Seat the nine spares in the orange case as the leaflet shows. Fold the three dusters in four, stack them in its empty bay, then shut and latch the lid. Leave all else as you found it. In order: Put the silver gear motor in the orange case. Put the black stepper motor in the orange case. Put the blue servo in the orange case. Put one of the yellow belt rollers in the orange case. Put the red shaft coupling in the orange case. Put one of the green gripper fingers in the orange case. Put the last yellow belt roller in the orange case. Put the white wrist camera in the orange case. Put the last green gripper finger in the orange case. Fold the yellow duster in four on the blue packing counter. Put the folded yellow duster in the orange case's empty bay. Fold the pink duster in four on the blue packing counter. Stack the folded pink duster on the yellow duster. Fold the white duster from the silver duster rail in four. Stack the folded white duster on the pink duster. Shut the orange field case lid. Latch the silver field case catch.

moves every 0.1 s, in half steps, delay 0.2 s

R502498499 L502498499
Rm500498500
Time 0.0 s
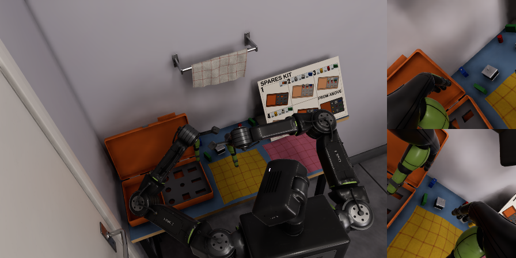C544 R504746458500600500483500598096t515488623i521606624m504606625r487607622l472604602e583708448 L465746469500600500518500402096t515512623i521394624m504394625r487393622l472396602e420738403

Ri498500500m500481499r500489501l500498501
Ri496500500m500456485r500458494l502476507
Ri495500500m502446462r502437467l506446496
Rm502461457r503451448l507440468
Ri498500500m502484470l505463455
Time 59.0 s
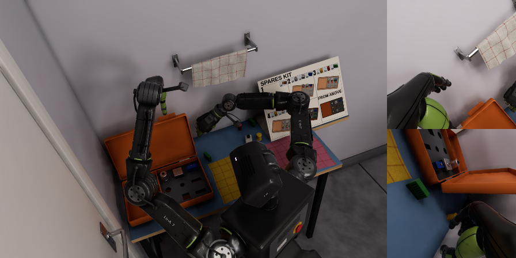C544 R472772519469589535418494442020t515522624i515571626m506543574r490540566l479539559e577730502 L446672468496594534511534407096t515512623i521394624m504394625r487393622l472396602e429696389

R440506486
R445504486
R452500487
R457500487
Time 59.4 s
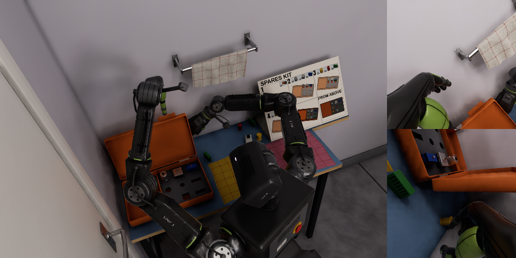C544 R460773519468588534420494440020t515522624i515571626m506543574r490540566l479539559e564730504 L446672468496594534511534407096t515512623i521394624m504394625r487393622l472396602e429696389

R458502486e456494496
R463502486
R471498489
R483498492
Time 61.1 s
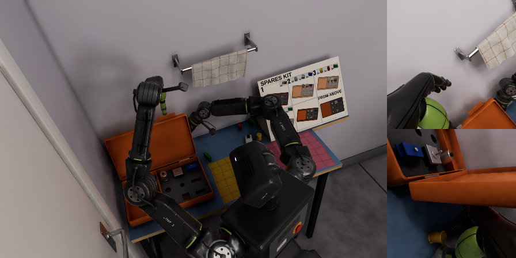C544 R444776515468588535420494441020t515522624i515571626m506543574r490540566l479539559e551730503 L446672468496594534511534407096t515512623i521394624m504394625r487393622l472396602e429696389

R501512497500500500500
hold
hold
hold
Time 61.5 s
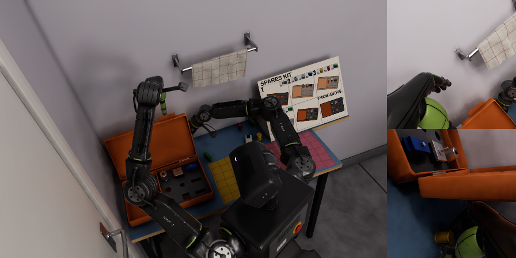C544 R444781515467588534420493441020t515522624i515571626m506543574r490540566l479539559e551733503 L446672468496594534511534407096t515512623i521394624m504394625r487393622l472396602e429696389

R500498500
R501498502
hold
hold
hold
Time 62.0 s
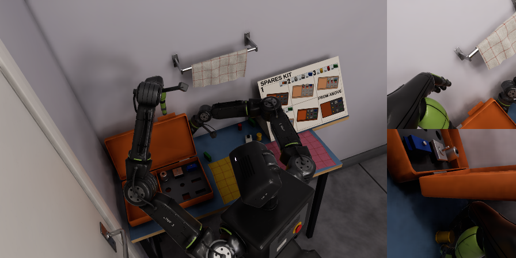C544 R444781515467588534420493441020t515522624i515571626m506543574r490540566l479539559e551733503 L446672468496594534511534407096t515512623i521394624m504394625r487393622l472396602e429696389

Rt500505500i500494500
hold
Rt500505500i500494500
Rt500504500i500494500
Rt500504500i500494500
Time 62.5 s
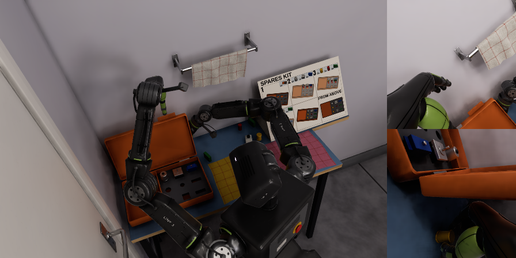C544 R444781515467588534420493441014t515526624i515567626m506543574r490540566l479539559e551733503 L446672468496594534511534407096t515512623i521394624m504394625r487393622l472396602e429696389

Rt500504500i500494500
Rt500501500i500496499
Rt500506498i501493497m500500498r500500499l500500499
Rt501510497i502489496m500500497r500500497l501500497
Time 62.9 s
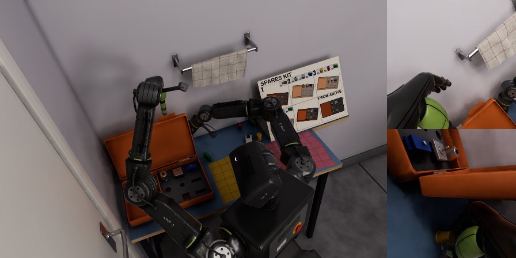C544 R444781515467588534420493441009t515529625i515562626m506543574r490540566l479539559e551733503 L446672468496594534511534407096t515512623i521394624m504394625r487393622l472396602e429696389

Rt501511497i502491497m500500497
Rt501511497m500500497r500500497l501501497
Ri501491497m500500497r500500497
Rm500500497l500500498
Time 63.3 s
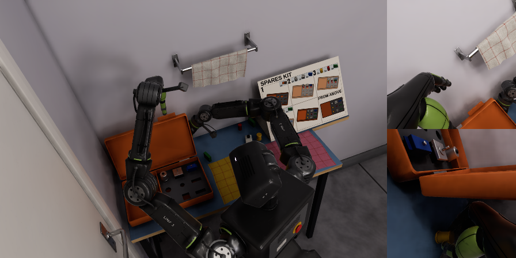C544 R444781515467588534420493441008t515529624i516560625m506543572r490540563l479539557e551733503 L446672468496594534511534407096t515512623i521394624m504394625r487393622l472396602e429696389

Ri501490497m500500497r500500497l500500498
hold
R501494497m500500497r500501497l500501498
R503490496
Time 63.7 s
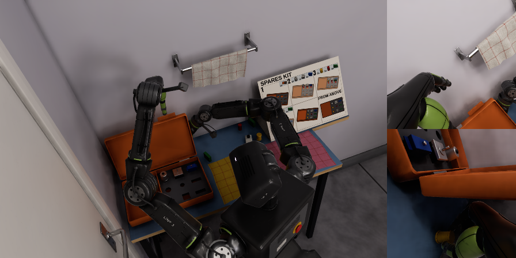C544 R444781515467588534420493441007t515530624i516561625m506544568r490540560l479540554e551733503 L446672468496594534511534407096t515512623i521394624m504394625r487393622l472396602e429696389

R510486498500498500500m500500497r500501498l500501498
R519482498
R532482503501498497500
R548484508m500501499r500501499l500501499e543492502
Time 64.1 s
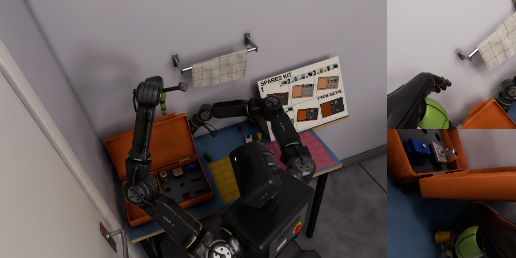C544 R445779515467588534420493440007t515530624i516561625m506544564r490541557l478541552e552733503 L446672468496594534511534407096t515512623i521394624m504394625r487393622l472396602e429696389

R558488511500500500500e554492501
R562490511
R563486504500502500500r499502499
R567480493500506500500
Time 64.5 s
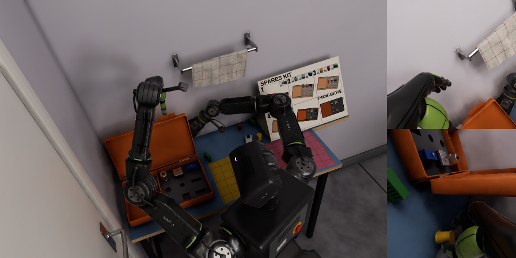C544 R456777517467588534420493440008t515530624i516561625m506545563r490542556l478542551e561731504 L446672468496594534511534407096t515512623i521394624m504394625r487393622l472396602e429696389

R569472477500512500500
R570464461499516498500
R563462446499520498500e565468479
R552468436500524500500
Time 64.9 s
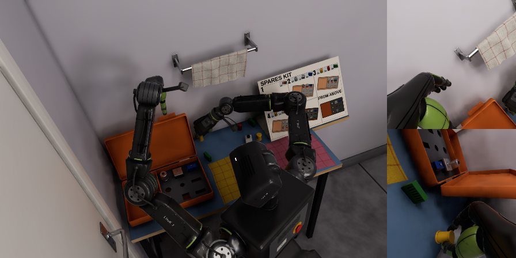C544 R471772514469588536417493445008t515530624i516561625m507545563r490543555l478542550e576730503 L446672468496594534511534407096t515512623i521394624m504394625r487393622l472396602e429696389

R536474426500528500500
R526478417499532498500
R512480413499534498500
R501484411500534500500
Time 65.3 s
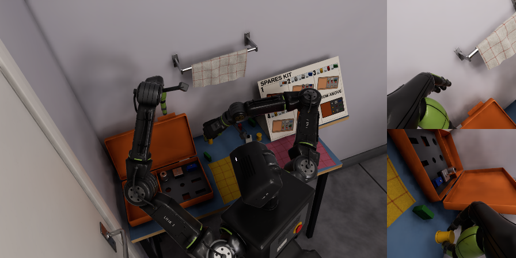C544 R481767501476588541408493461008t515530624i516561625m507545563r490543555l478542550e588724498 L446672468496594534511534407096t515512623i521394624m504394625r487393622l472396602e429696389

R484488415500532500500e436446499
R462492418498532501500
R446496417498534501500
R439498416500534500500
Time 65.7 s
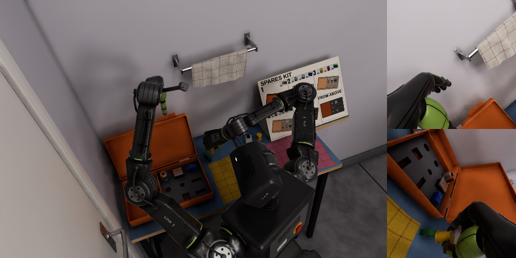C544 R481764483487588546401494485008t515530624i516561625m507545563r490543555l478542550e581715497 L446672468496594534511534407096t515512623i521394624m504394625r487393622l472396602e429696389

R436498420500534500500e349444460
R436498424498532501500e357452445
R431500433500532500500e365468437
R424502445500532500500e377486434
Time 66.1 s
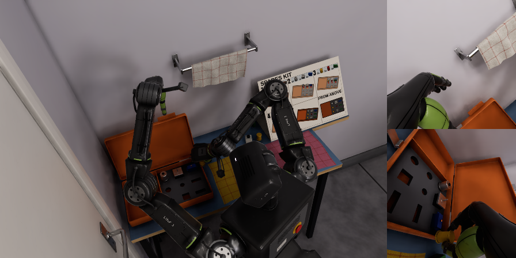C544 R468764466500588548401494510008t515530624i516561625m507545563r490543555l478542550e551703493 L446672468496594534511534407096t515512623i521394624m504394625r487393622l472396602e429696389

R414504458500530500500e387500433
R411502466501530502500e397508431
R410502469501528502500e402530437
R410506469501528502500e407560451
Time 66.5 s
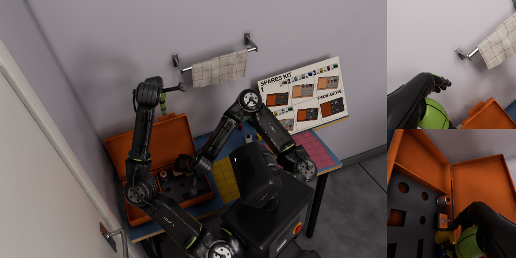C544 R451765456511588546406494533008t515530624i516561625m507545563r490543555l478542550e524699478 L446672467496594534511534407096t515512623i521394624m504394625r487393622l472396602e429696389

R422512475501522502500e416578462
R438520480501514502500e437578474
R459526488501506502500e458568486
R482530495e476556500
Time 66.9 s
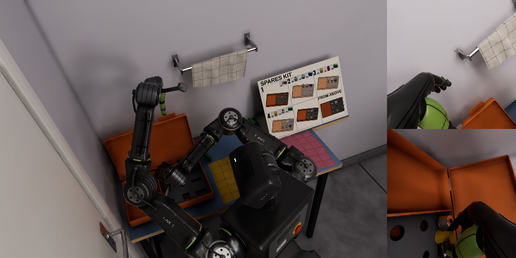C544 R433767449519588544413494550008t515530624i516561625m507545563r490543555l478542550e504710467 L445672467496594534511534407096t515512623i521394624m504394625r487393622l472396602e429696389

R496528500e488544508
R500520500e495534509
R502512499e495522503
hold
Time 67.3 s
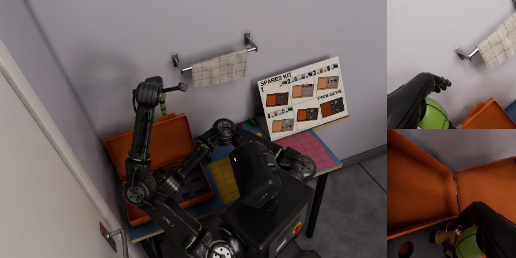C544 R429773448520588544414494551008t515530624i516561625m507545563r490543555l478542550e498722465 L446672467496594534511534407096t515512623i521394624m504394625r487393622l472396602e429695389

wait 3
R503498501
R505498502
hold
hold
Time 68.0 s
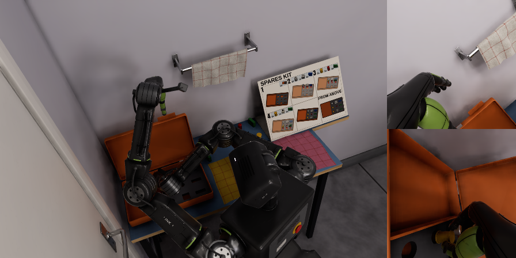C544 R429775448519588544414494551008t515530624i516561625m507545563r490543555l478542550e497725466 L445672467496594534511534407096t515512623i521394624m504394625r487393622l472396602e429696389

hold
R502500499
R500502500
R500504500
R500506500
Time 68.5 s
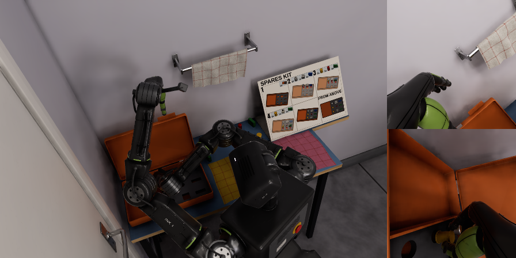C544 R429775448519588544414494551008t515530624i516561625m507545563r490543555l478542550e497725466 L445672467496594534511534407096t515512623i521394624m504394625r487393622l472396602e429696389

R502504499
R502504499
R502504499
R502506499e496518502
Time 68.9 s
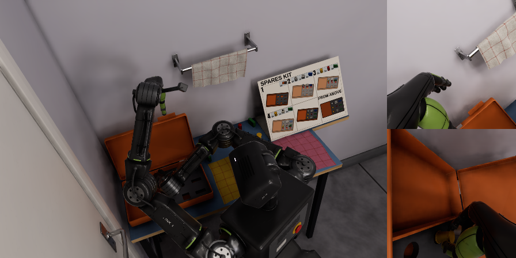C544 R429776449519588544414494551008t515530624i516561625m507545563r490543555l478542550e497726466 L445672467496594534511534407096t515512623i521394624m504394625r487393622l472396602e429696389

R504508498e498524505
R503510501e498524505
R503506501
R503504501
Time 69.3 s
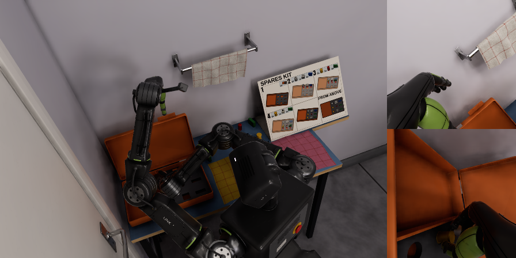C544 R429778448519588544414494551008t515530624i516561625m507545563r490543555l478542550e497729467 L445672467496594534511534407096t515512623i521394624m504394625r487393622l472396602e429696389

hold
hold
hold
R504498498t500505499i501495499
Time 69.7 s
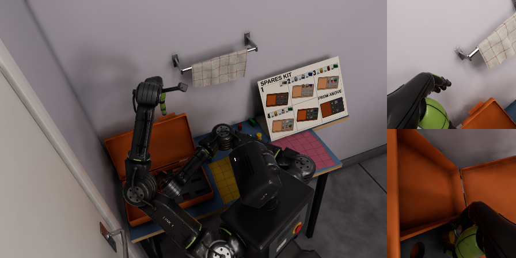C544 R429779449519588544414494551008t515530624i516561625m507545563r490543555l478542550e497731467 L445672467496594534511534407096t515512623i521394624m504394625r487393622l472396602e429696389

Rt500499500i500499500
R504498498t500498500i500502500
Rt500496500i499504500
Rt500495500i499508500m500500502r500499502l500499501
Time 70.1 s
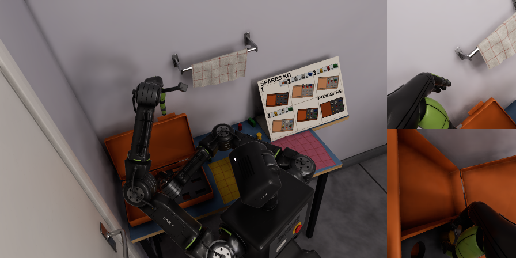C544 R429779448519588544414494551010t515529624i516562626m507545563r490543555l478542550e497731467 L445672467496594534511534407096t515512623i521394624m504394625r487393622l472396602e429696389

Rt500495500m500499505r501496504l501497503
Rt500499500i500506499m500499504r500499505l500499504
Ri500505500m500499506r500499503l501499506
R500492500t500501500i500505500m500500505r500501505l501499505
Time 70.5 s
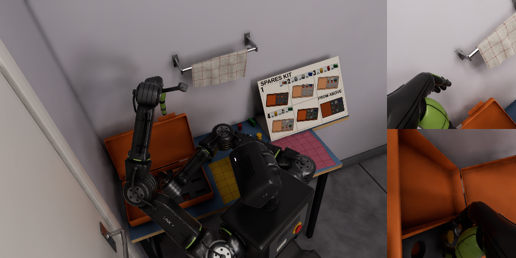C544 R429779448519588544414494551016t515524624i515566625m507544565r490541557l478541552e497731467 L446672467496594534511534407096t515512623i521394624m504394625r487393622l472396602e429696389

R500486500i500505501m500500505l501499504
R502476499i500504500m500500502
R504468500i500499500m500500502r500500502l500500501
R507466501i500497500
